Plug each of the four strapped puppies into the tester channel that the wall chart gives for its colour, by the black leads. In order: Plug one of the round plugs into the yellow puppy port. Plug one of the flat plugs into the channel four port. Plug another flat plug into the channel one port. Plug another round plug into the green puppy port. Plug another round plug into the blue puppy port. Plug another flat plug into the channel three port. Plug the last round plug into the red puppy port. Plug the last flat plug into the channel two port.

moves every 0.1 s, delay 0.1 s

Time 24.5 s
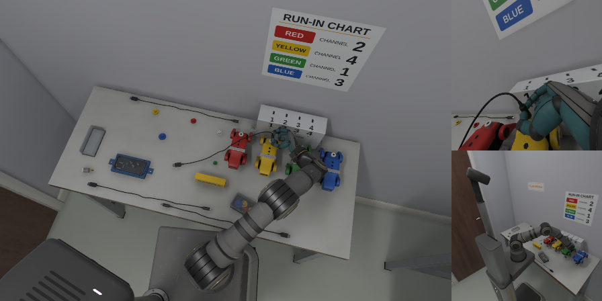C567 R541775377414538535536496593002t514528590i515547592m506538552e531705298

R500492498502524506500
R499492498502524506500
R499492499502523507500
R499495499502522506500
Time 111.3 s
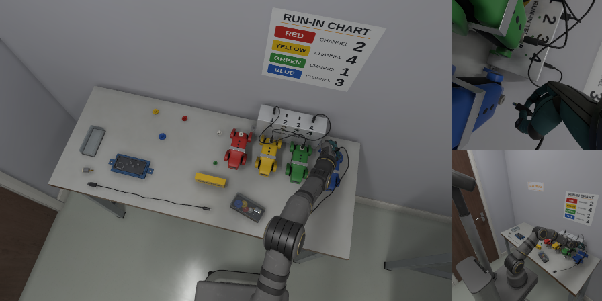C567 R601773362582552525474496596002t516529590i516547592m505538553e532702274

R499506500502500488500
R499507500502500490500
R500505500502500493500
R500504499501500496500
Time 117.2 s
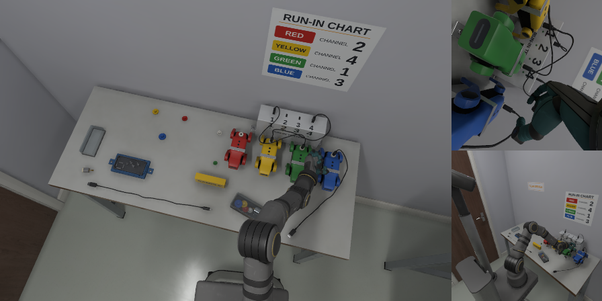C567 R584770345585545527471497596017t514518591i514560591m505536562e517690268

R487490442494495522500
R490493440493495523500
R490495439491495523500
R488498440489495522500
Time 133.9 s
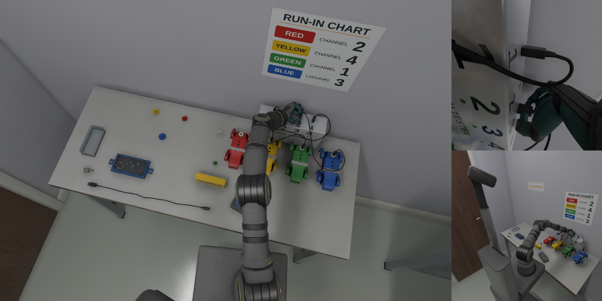C567 R570770394579560489526483595005t513526590i515550592m506538552e516707305

hold
R500501501
R500499501t504513494i503486491
R500499501502500500500t501505499i501495498
R500500501504500499500t500499500i500501500
R500501500505500499500t499499500
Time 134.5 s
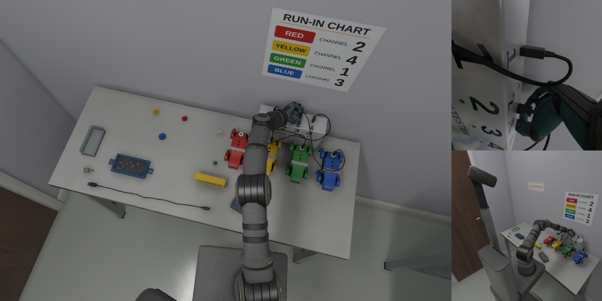C567 R570769394579560490526481595006t513526590i515550592m506538552e515706305

R501501499505500499500t500498500i500502500
R501501499504500499500t500497500i500502500
R500500500t500497500i499503500
R498497499t500493501i499509499m500499503
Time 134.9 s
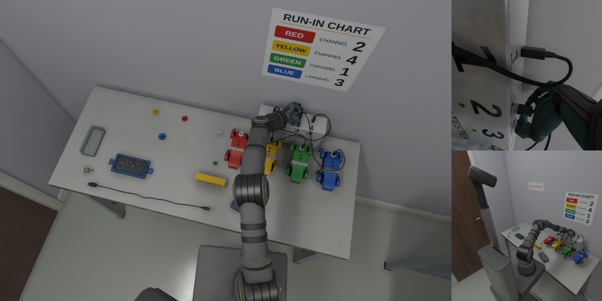C567 R570770394580560493526477594009t513523590i515552592m506538552e514706305

R495492499t501498500i499504500m500500505
R491484497500500499500t500494501i499509500m500500505
R487475496500500498500t498491500i498514499m500500505
R484466492500500496500t498491500m500499504e488478487
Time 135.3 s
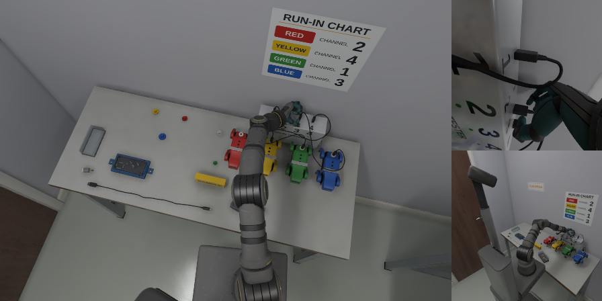C567 R568767393580559493526476594018t513518591i514560592m506538557e513705304

R482459489500500495500t501500500i501496500m500499505e486474483
R479460482501500495500i501494501
R476467474502500494500t502505500i501490501
R472481463504499494500t501503500
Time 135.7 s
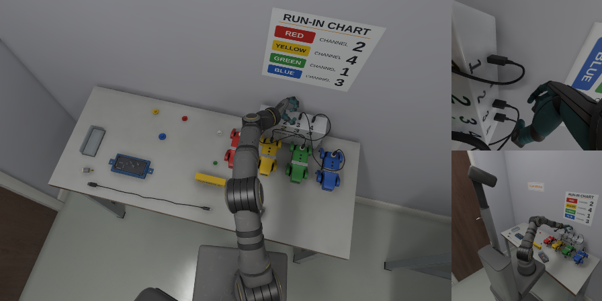C567 R562754389583555494524474594022t513515591i514562592m505537562e509697299

R468494455505499493500
R465507449506499493500
R463515447506499494500t500502500
R461521447506499495500
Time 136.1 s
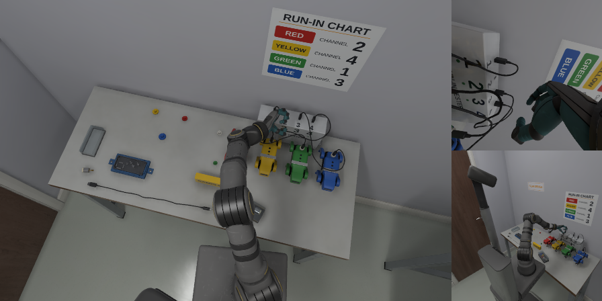C567 R549753373588548499519466592017t514517591i514558592m505537563e500686288

R459524449505498496500t500503500
R457526451504498498500t500502499i501496499m500500499
R456527453503498499500i500499500m499500500
R455528454502499501500t500503499i500497499m500500499
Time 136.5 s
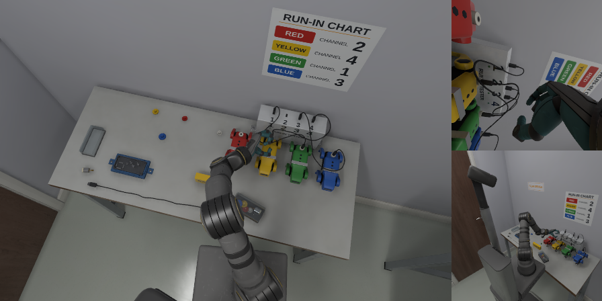C567 R537760359589545504516461591014t514520591i514557592m505537562e495685284

R455529455501498503500t500501500i499502500m500500501
R454529455499498506500m500500501
R455529455498498508500i500502500m500500501
R455528455496498510500e484501486
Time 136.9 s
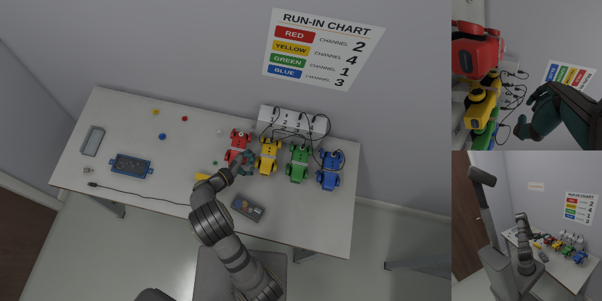C567 R521769344587548507515460591013t514522590i514558591m505537563e489686281

R455528455495498511500m500500499
R455528456493498513500
R455528456491498514500
R456528459490499516500
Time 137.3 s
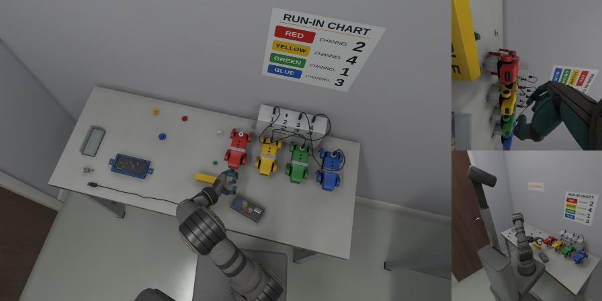C567 R506779330580559506517467593013t514521590i514558591m505537562e484686276

R456528463489499517500
R457531470489499518500
R459533478489498517500
R465535487490499514500
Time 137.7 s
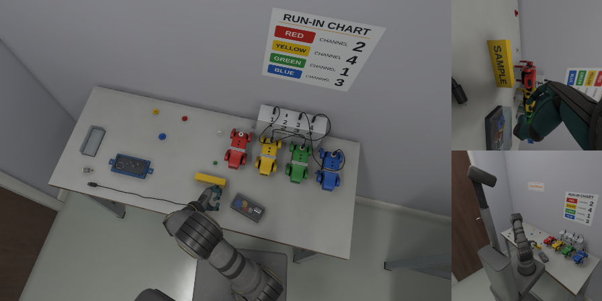C567 R490789318568574500520482596013t514521590i514558591m505537562e482685274

R473533495492499511500
R483528499495500508500
R491522501
R497513501
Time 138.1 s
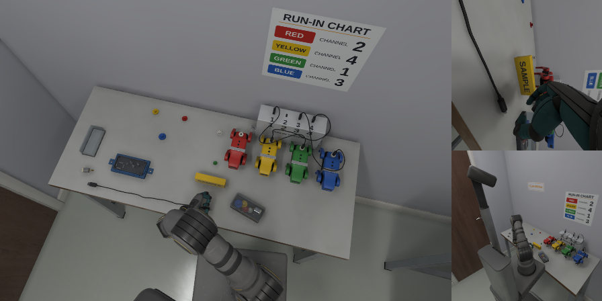C567 R481801316558581494521492598013t514521590i514558591m505537562e478691277

hold
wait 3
R501500500
hold
R500503500
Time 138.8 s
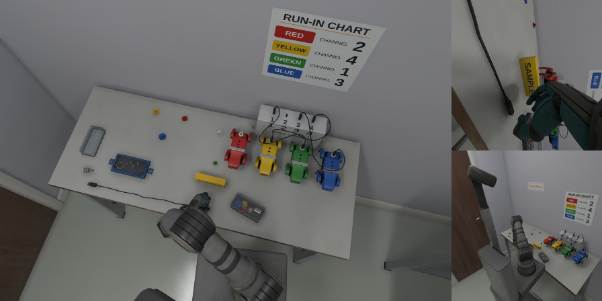C567 R481802316558582494521492598013t514521590i514558591m505537562e478692278

R499509500499501500500
R498514500499502500500
R498518500
R498517500500502501500
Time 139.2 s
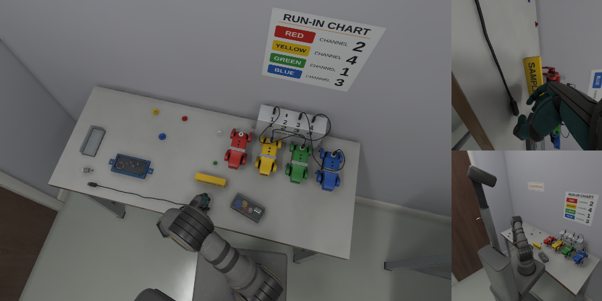C567 R480805316558581493522493597013t514521590i514558591m505537562e477694279

R499514500
R500509501t501505500i500495500e494508500
R501506501500500500500
hold
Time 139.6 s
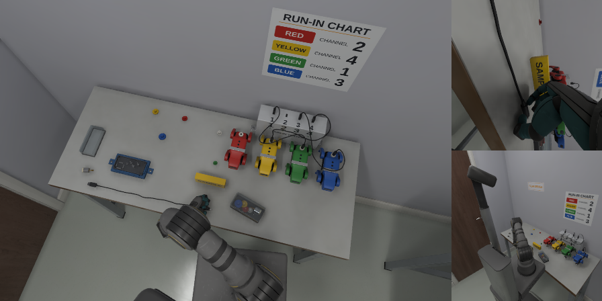C567 R479810316557582492523493597011t513523590i514556591m505537562e474698280

R500503500i500495500
Ri501495500
hold
R501502500t502502500i501495500
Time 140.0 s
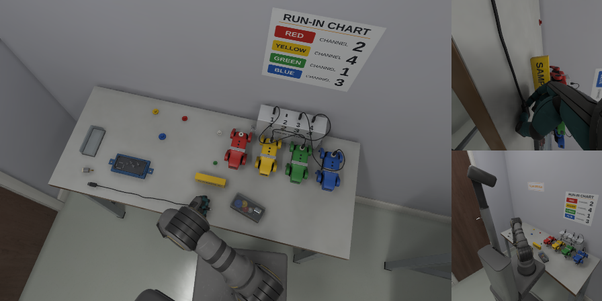C567 R479810316557582492523493597005t513526590i515552591m505537562e474699280

Rt502502501
Rt501503501i500495501
Rt501499500i500499500
R501502499t501501499i500497499m500500499
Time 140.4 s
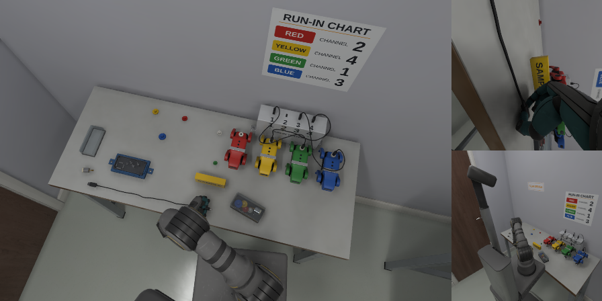C567 R479810316557582492523493597003t513527590i515549592m505537562e474699280

R501501499t502504498i501495497m500500497
R501497499t502505498
R501493500t502506498i501494497m500500497
R501485500i501495498m500500497
R501478500t500503499i500497499
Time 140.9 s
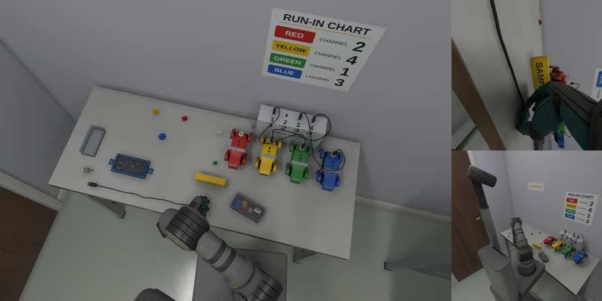C567 R479809316557582492523493597002t514528590i515548591m505537559e474698280

R501473500m500500497
R501472500
R501477501
R501486501
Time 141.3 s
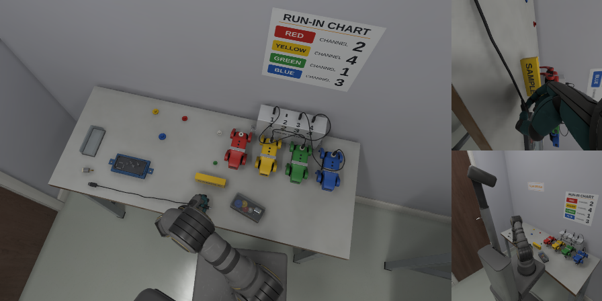C567 R479800316557582492523493597002t514528590i515548591m505537556e479691277

hold
R501498500
hold
hold
hold
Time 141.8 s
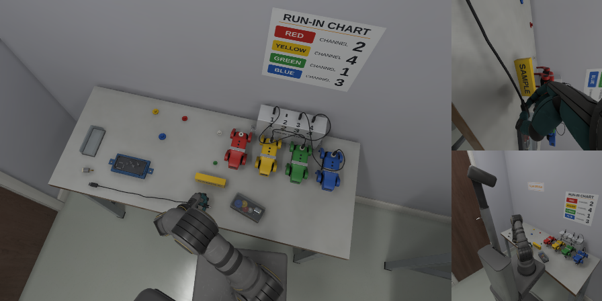C567 R479798316557582492523493597002t514528590i515548591m505537555e479690277

R502492500503502501500t500504498i501495498
R503483500506503501500t500506497i501494497m500501499
R504471499510505502500m500501498
R504462498512506502500t501507497i502493496
R505453497516508503500i501493497
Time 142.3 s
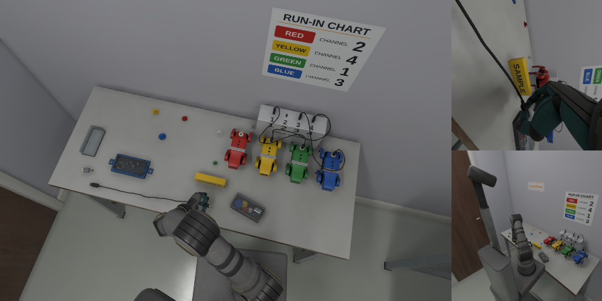C567 R480792316556583496527486595002t514528590i515548591m505538554e482685273

R505446497519510503500t501508497i501492496m500500499
R506442497521511504500t501509496i501491495
R507440497521512504500t501511495i502490494
R507440498521512504500t502513494i503488493
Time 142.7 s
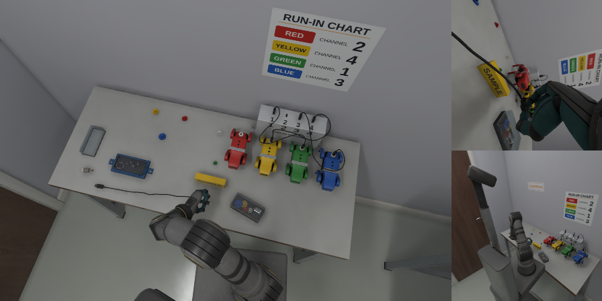C567 R481777315553584506536471589002t514528590i515548592m505538553e487679267

R507441499521512504500t502514493i503487492
R506443499521512505500t502515492i503486491
R506445500521512506500
R506446501521512507500
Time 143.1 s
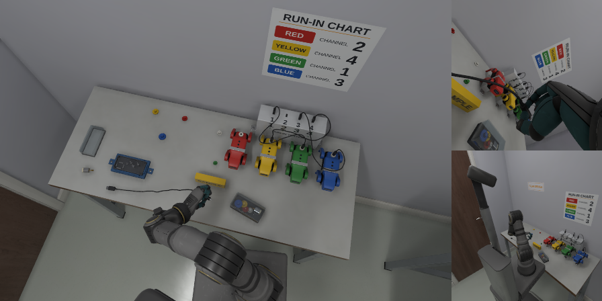C567 R483756315550584521551452571001t513529590i515547592m505538553e497671258

R506448504520512508500
R504452509519511509500
R503457516518510511500
R501464525516509513500
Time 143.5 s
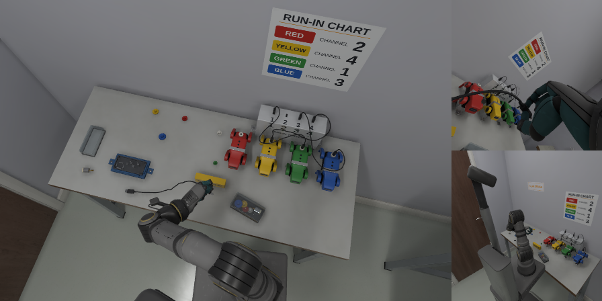C567 R484739317546582534564443552001t513529590i516547592m505538553e503668254

R499470534515507515500t503512494i502487491
R498478543513505518500t504514493i503486490
R498485550512502519500
R500493554511499520500
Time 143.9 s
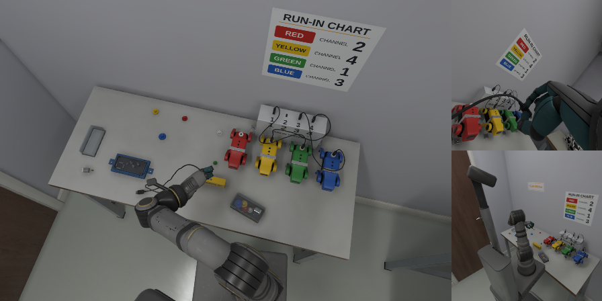C567 R483730326537583543575447538001t513529589i516547592m505538553e505668255

R502501557511496519500
R505509558512493519500
R508515559512490518500
R511521558513487517500
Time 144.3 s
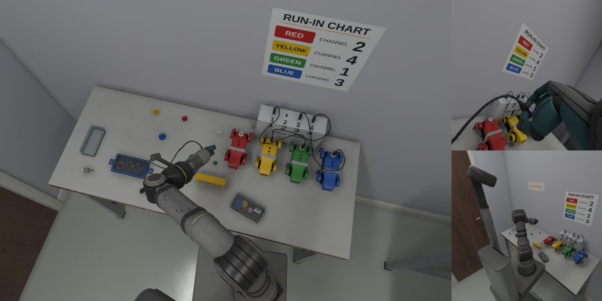C567 R483730347515581556586461534001t513529590i515547592m505538553e504669259

R513525558513485516500e495505515
R513527556513485516500
R513528553512485515500
R516529546510486514500
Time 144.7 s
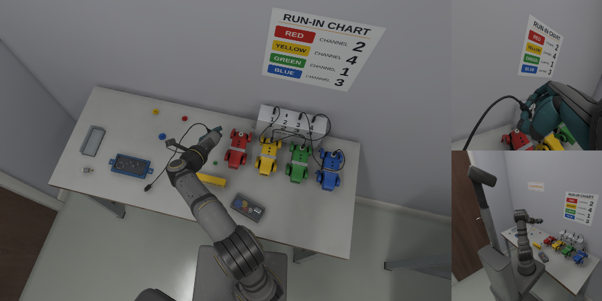C567 R486736364495574567586469541001t513529590i515547592m505538553e503671264

R518529539508487513500
R520529529505488511500
R522530520503490509500
R523530511502491508500
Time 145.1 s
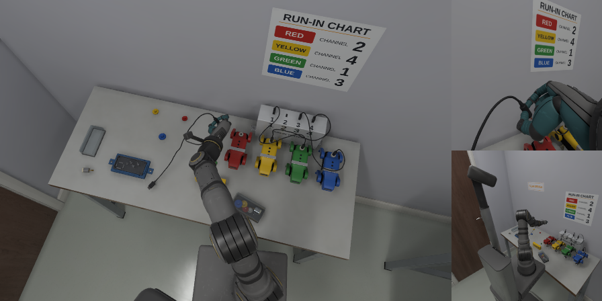C567 R491745379473563572583477551001t513529590i515547592m505538553e501675273

R524530506501492507500
R525529503500493506500t503512494i503488492
R525528502500493506500t502508497i502492495
R525528502500494506500t502506498i501494496
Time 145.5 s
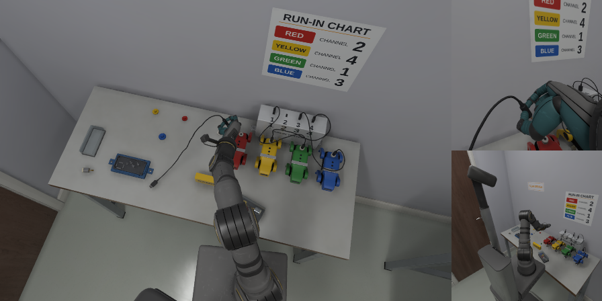C567 R498754382463560571580482557001t513529590i515547591m505538553e503677278

R524528502500493506500
R524528502500493506500
R525527503500493506500
R524526503500493506500
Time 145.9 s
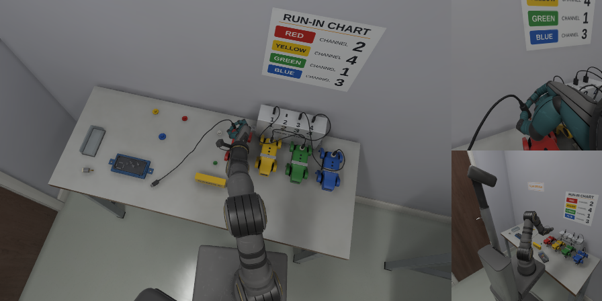C567 R505763382454557568577487563002t514528590i515548591m505538553e509680285

R524525503500494506500i502492496
R521524502500494505500i501493496
R518521501500495505500
R515516501500496504500
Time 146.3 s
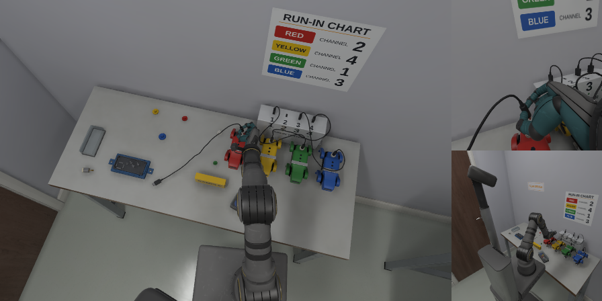C567 R513772383446554564573492568002t514528590i516547591m505538553e516685291

R512512501500497503500
hold
R504503500
hold
